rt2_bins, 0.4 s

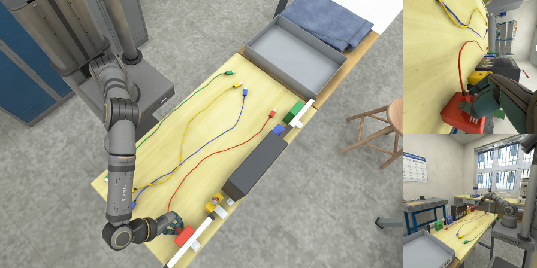R 589 -203 870, 61 1 -79, -4 100 -2, 4, tips 15 29 103, 14 53 105, 6 38 53. Base. Camera 625 -160 1695, -24 29 -93, 73 68 2

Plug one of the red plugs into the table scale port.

0 127 128 128 128 129 128 255 129 129 127 128 128 128 128 128 128 128 128 128
